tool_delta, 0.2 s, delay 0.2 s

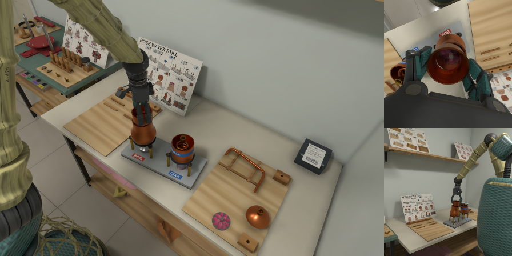R -162 663 703, 0 100 0, -34 0 94, 78. Base. Camera 913, 4 72 69, 100 -5 0

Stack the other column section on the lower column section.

R503508509500500500490 B500500500
